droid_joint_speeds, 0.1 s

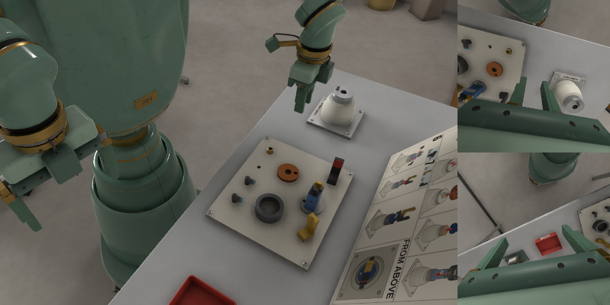R joints 111 64 -102 135 128 -105 103, 348 -250 226, 0 0 -100, 0 100 0, 110. L joints 72 61 -80 124 106 -105 109, 386 259 112, 0 0 -100, -23 97 0, 30. Torso joints 336. Base. Camera 703 -303 635, -47 48 -74, 71 70 0

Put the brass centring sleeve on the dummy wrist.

[0.00, 0.00, 0.00, 0.00, 0.00, 0.00, 0.00, 0.00, -0.12, -0.60, -0.22, -0.05, -0.35, -0.01, 0.57, 0.73, 0.000, 0.000, 0.000, 0.00]
